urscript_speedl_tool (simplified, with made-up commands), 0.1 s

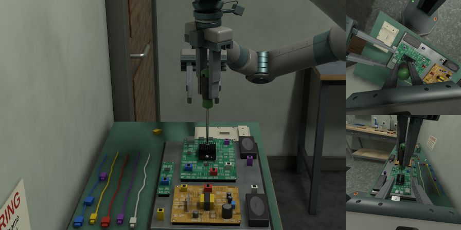R 69 484 1268, -6 47 -88, -100 0 6, 60. L 78 440 1198, 0 100 -1, 58 -1 -81, 33. Base. Camera 629, -1 39 92, 100 2 0

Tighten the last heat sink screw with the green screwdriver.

right: speedl(in_tool([0.000, 0.000, 0.000, 0.00, 0.00, 0.00]), a=5)
right: rq_move(135)
left: speedl(in_tool([0.000, 0.000, 0.000, 0.00, 0.00, 0.00]), a=5)
left: rq_move(209)
set_base([0.000, 0.000, 0.00])
